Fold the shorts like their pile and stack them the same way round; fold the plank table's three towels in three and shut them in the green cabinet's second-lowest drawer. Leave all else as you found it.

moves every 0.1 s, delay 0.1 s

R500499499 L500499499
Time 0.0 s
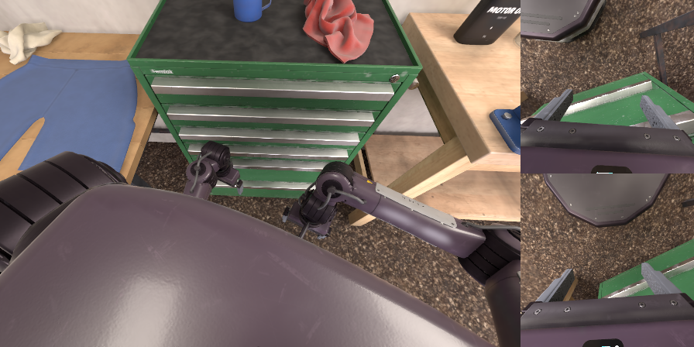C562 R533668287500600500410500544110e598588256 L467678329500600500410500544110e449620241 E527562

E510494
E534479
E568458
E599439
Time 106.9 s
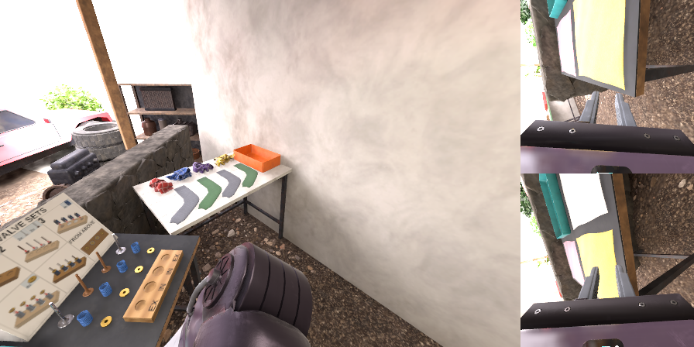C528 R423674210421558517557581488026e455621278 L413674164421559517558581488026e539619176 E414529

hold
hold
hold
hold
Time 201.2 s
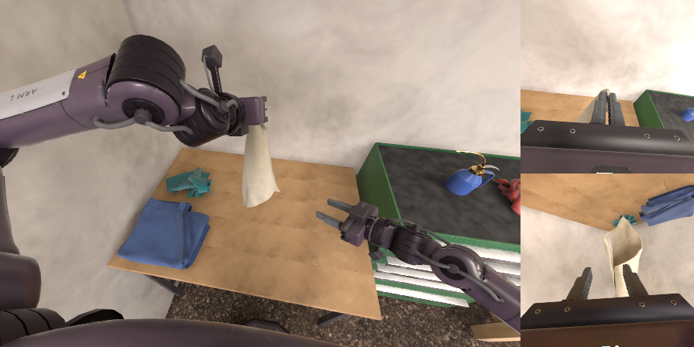C549 R545630329433536565431500428050e623584217 L497564358535541584593478472004e398543300 E509549

hold
hold
hold
hold
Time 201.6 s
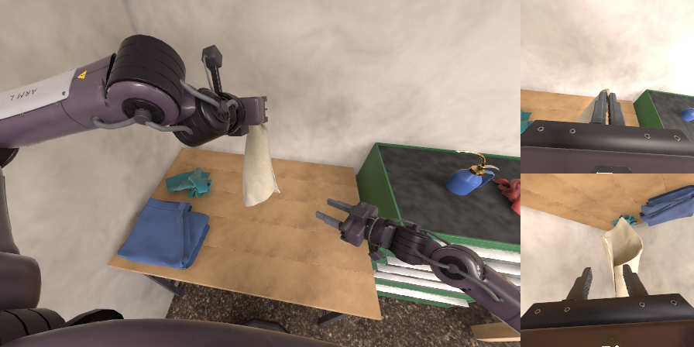C549 R545630329433536565431500428050e623584217 L497564358535541584593478472004e398543300 E509549

hold
hold
hold
hold
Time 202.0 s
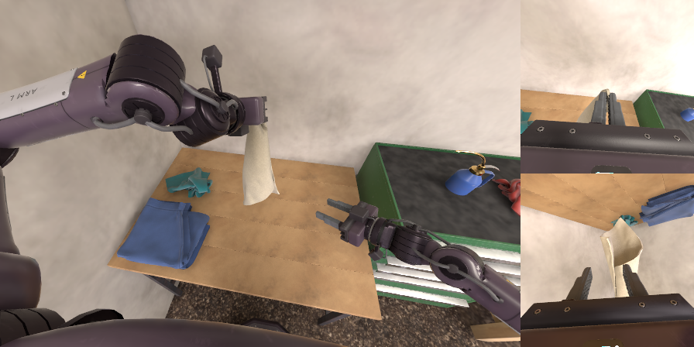C549 R545630329433536565431500428050e623584217 L497564358535541584593478472004e398543300 E509549

hold
hold
hold
R497493509500496501500
R494487520500491501500
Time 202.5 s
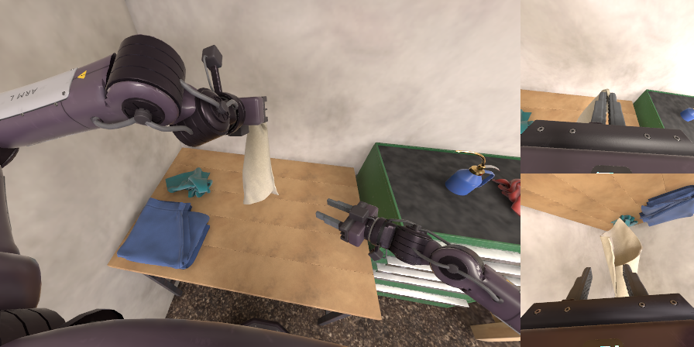C549 R545630329433536565431500428050e623584217 L497564358535541584593478472004e398543300 E509549

R492483529501489501500
R492481532501487501500
R491479533501487502500
R491479532501487502500
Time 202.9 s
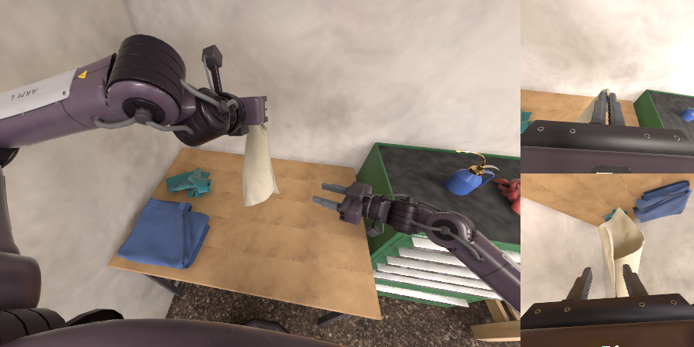C549 R542623341423534553443500418050e619592231 L497564358535541584594478472004e398543300 E509549

R492481527501488501500
R494483522501490500500
R496490512
R498496503500499500500
